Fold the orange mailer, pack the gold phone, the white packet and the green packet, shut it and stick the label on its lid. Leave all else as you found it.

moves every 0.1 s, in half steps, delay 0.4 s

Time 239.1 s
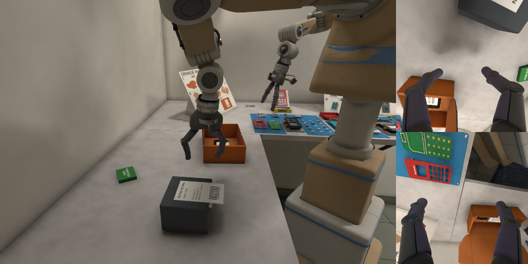C521 R577564498473596497503498400126t500426646i500574647e635478531 L499576400492599513403495476073t500545646i500456647e497476346

L397508515516490503500
L401506516514490503500
L403506516513490505500e488516551
L410506515513492505500
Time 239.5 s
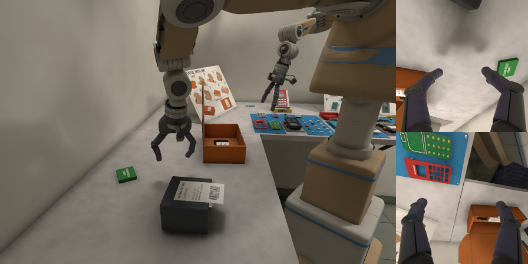C521 R577564498473596497503498400126t500426646i500574647e635478531 L477579403489597522405496469073t500545646i500456647e497478345

L422504514511492504500
L443502510508494501500
L458500508506496501500
L479498504504496503500
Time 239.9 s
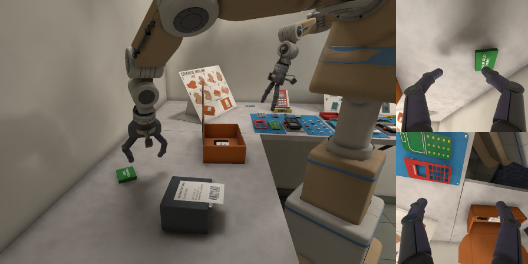C521 R577564498473596497503498400126t500426646i500574647e635478531 L454581406486594531408499462073t500545646i500456647e495481352

L496498501502498502500
hold
hold
hold
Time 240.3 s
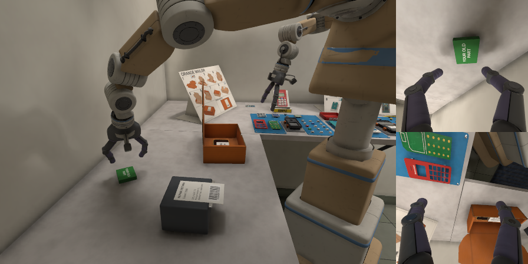C521 R577564498473596497503498400126t500426646i500574647e635478531 L440583408484592536409501458073t500545646i500456647e495486362

hold
L503520496
L501544494500498500500
L501556494
L501550494500498502500
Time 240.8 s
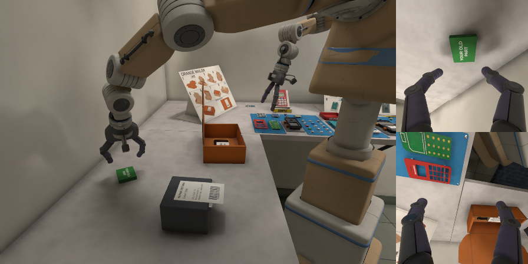C521 R577564498473596497503498400126t500426646i500574647e635478531 L439583409483591537410500457073t500545646i500456647e495487362

L503536494
L505518497500498502500
L506506499
hold
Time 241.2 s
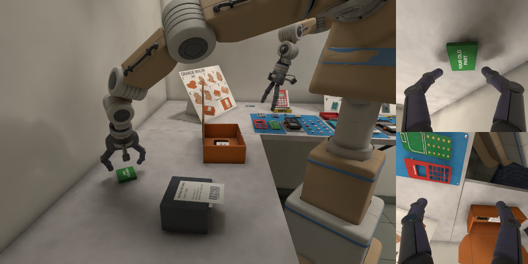C521 R577564498473596497503498400126t500426646i500574647e635478531 L438591408483592537410501457073t500545646i500456647e496494367

hold
Lt500494500i500506500
Lt500488500i500512500
Lt500488500
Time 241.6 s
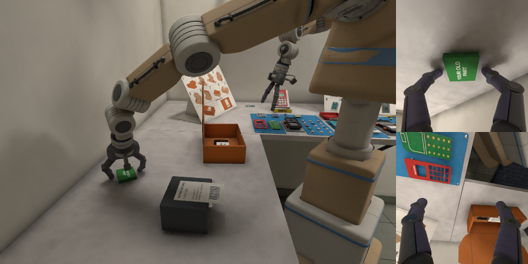C521 R577564498473596497503498400126t500426646i500574647e635478531 L438597407482591537410500456073t500545646i500456646e498500370

Lt500499500i500502500
Lt500496499i500507499
Lt500493499i500511499
hold
